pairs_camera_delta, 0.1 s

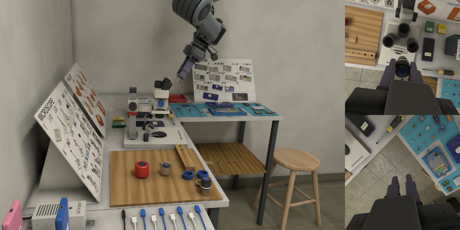R 145 -290 1508, -5 95 31, 34 -28 90, 17. L 39 -172 1276, -53 82 19, -16 -32 94, 31. Base. Camera 515, 5 -95 -31

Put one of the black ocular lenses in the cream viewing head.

R: position x=+0 y=+0 z=+0 | L: position x=-25 y=-14 z=+10 rotation rx=-0.4 ry=+1.4 rz=+1.7 grip=-10 | base forward=+0 left=+0 turn_left=+0.0
